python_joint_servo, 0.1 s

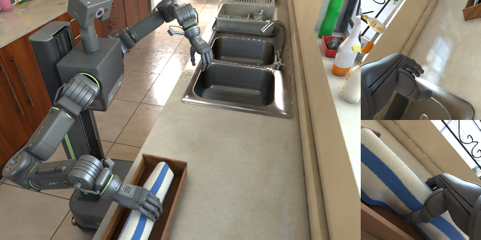R joints 140 118 -114 107 80 -60 -6, 409 -566 41, 32 -2 -95, 94 -6 32, 62, tips 18 1 104, 17 75 105, 3 75 105, -11 74 102, -24 74 92. L joints 121 32 -90 101 99 -69 34, 488 10 194, 0 0 -100, -77 64 0, 41, tips 12 -12 104, 17 -66 105, 4 -66 105, -10 -66 102, -23 -68 92. Torso joints 601. Base. Camera 568 -995 723, -12 77 -63, 99 15 0
right.servo_j([2.436, 2.067, -1.997, 1.871, 1.394, -1.045, -0.109])
right.gripper.move(0.062)
right.move_thumb(0.018, 0.001, 0.104)
right.move_index(0.017, 0.075, 0.105)
right.move_middle(0.003, 0.075, 0.105)
right.move_ring(-0.011, 0.074, 0.102)
right.move_little(-0.024, 0.074, 0.092)
left.servo_j([2.110, 0.552, -1.565, 1.763, 1.726, -1.211, 0.602])
left.gripper.move(0.041)
left.move_thumb(0.012, -0.012, 0.104)
left.move_index(0.017, -0.066, 0.105)
left.move_middle(0.004, -0.066, 0.105)
left.move_ring(-0.010, -0.066, 0.102)
left.move_little(-0.023, -0.068, 0.092)
torso.move(0.601)
base.move(0.000, 0.000, 0.000)

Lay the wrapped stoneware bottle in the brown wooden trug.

right.servo_j([2.424, 2.094, -1.984, 1.889, 1.395, -1.050, -0.120])
right.gripper.move(0.047)
right.move_thumb(0.017, 0.050, 0.092)
right.move_index(0.017, 0.046, 0.101)
right.move_middle(0.004, 0.059, 0.102)
right.move_ring(-0.011, 0.068, 0.102)
right.move_little(-0.024, 0.071, 0.092)
left.servo_j([2.109, 0.554, -1.565, 1.765, 1.725, -1.210, 0.602])
